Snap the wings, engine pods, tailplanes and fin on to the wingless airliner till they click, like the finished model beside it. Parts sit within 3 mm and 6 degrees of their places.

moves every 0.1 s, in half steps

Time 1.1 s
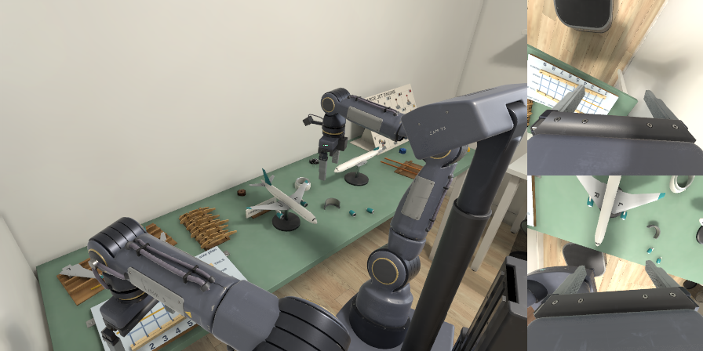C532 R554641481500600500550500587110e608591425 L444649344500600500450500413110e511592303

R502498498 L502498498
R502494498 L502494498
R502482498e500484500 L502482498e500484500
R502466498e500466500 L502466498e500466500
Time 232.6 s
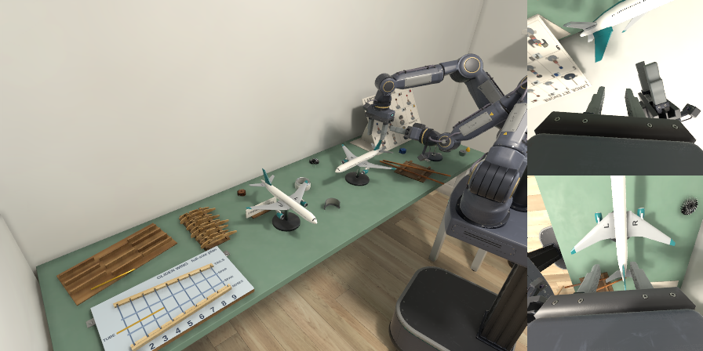C532 R623658578500600500440500580055e700587579 L643652582437511577427457446037e723586510

hold
hold
hold
hold
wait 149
done
